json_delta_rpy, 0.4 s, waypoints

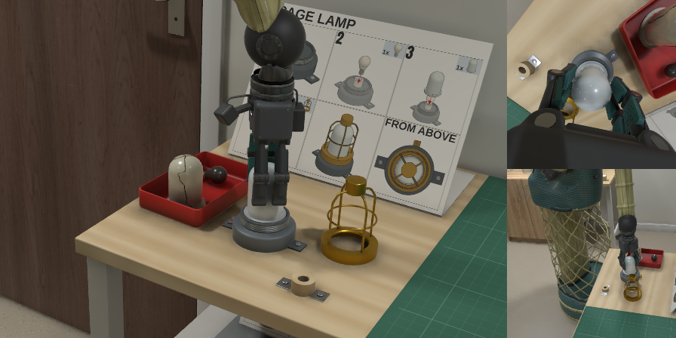R 641 -357 92, 0 0 -100, 54 84 0, 60. Camera -117 -1219 678, 58 69 -44, 78 -63 5

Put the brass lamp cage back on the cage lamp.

{"arm": {"position": {"x": 1.8, "y": -3.0, "z": 51.4}, "rotation": {"roll": 0.1, "pitch": -0.1, "yaw": 15.7}, "grip": 0.63}}
